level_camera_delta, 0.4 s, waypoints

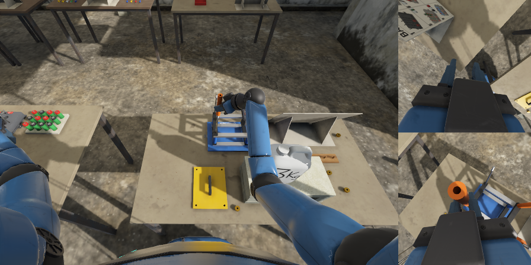R 96 625 597, -48 73 49, 71 0 70, 21. L -732 568 365, -19 98 5, 88 15 45, 40. Base. Head 0 54. Camera 979, 0 81 58, 100 0 0

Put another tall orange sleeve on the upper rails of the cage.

R501508500500500500479 L500500500 B500500500
